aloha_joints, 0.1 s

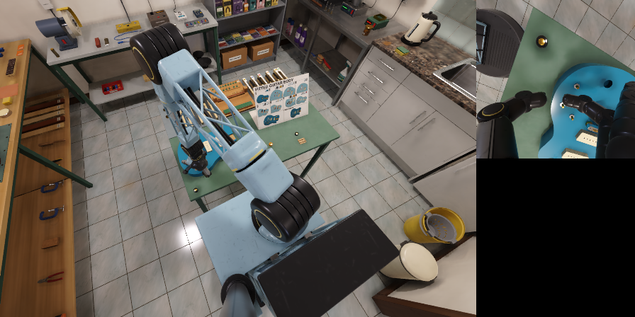R joints -15 61 0 120 -5 -3 -1, 540 133 83, 2 1 -100, 93 36 3, 26, tips 0 -27 158, 30 123 158, 0 22 159, -30 121 161. Torso joints 818. Camera -2 171 1111, 43 -23 -87, -48 -88 0
[-0.263, 1.065, 0.004, 2.098, -0.082, -0.046, -0.026, 0.17, 0.000, -0.027, 0.158, 0.030, 0.123, 0.158, 0.000, 0.022, 0.159, -0.030, 0.121, 0.161, 0.818]

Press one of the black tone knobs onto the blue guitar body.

[-0.400, 1.099, 0.001, 2.128, -0.061, -0.111, -0.016, 0.17, 0.000, -0.026, 0.158, 0.030, 0.125, 0.156, 0.000, 0.024, 0.159, -0.030, 0.126, 0.156, 0.817]
